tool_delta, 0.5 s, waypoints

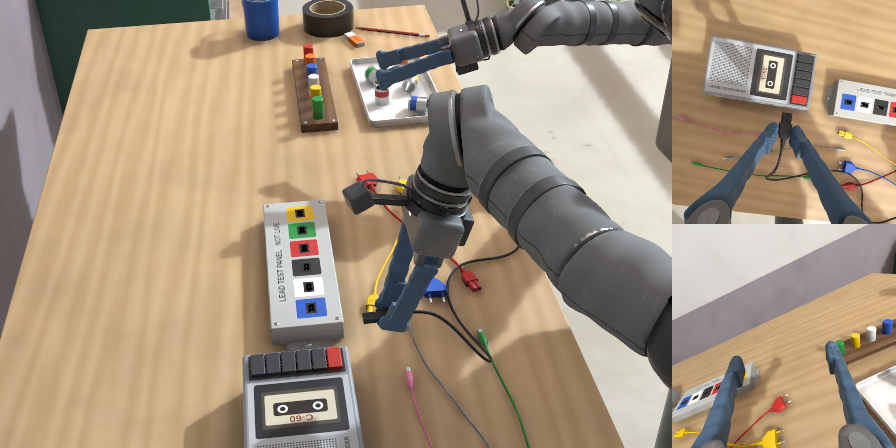R 56 705 1406, -96 28 -3, 4 23 97, 124. L 41 720 813, -30 96 -3, -10 0 100, 18. Camera 883, -2 59 81, 100 4 0

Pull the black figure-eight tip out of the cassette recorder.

L497439389500499500482
